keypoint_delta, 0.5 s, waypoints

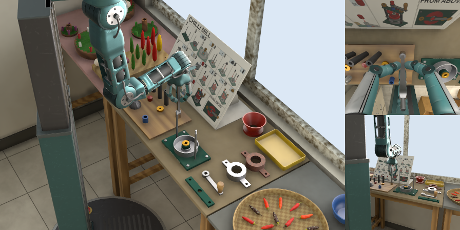R 25 1478 1691, 0 100 0, 6 0 -100, 10, tips 0 -13 153, 12 7 153, -11 6 152. Base. Camera 1590, 0 68 73, 100 0 0

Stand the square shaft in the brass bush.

R500497500500500490499500509t500506497i492495496m508495496 B500500500
